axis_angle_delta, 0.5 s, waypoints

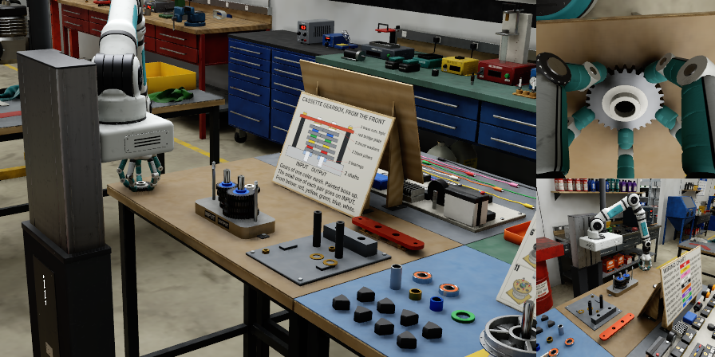R 312 385 6, 0 0 -100, 84 55 0, 67, tips 0 -42 146, 40 -13 146, 24 33 146, -24 33 146, -40 -13 146. Base. Camera -803 -1834 817, 56 77 -31, 81 -59 2

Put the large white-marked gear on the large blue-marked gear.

position: 0.0 -0.3 4.8; rotation: -0.57 0.81 0.12 0.1; gripper: 5.2; thumb: 0.0 2.7 -1.1; index: -3.6 1.1 -1.8; middle: -2.2 -3.0 -1.8; ring: 2.2 -3.0 -1.7; little: 3.4 1.2 -1.7
base: 0.0 0.0 0.0
